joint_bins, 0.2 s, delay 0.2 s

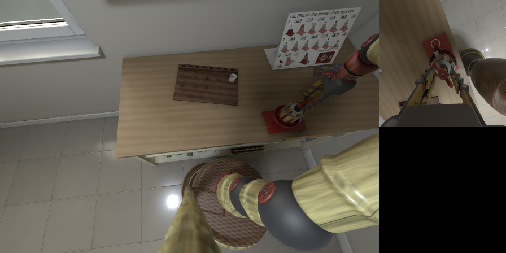R joints 27 -3 25 97 0 61 64, 473 -224 217, 0 -1 -100, -100 1 0, 44. Torso joints 174. Base. Camera 30 202 779, 35 8 -93, 23 -97 0

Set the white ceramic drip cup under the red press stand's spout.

126 128 122 123 128 140 130 109 128 128 128 128
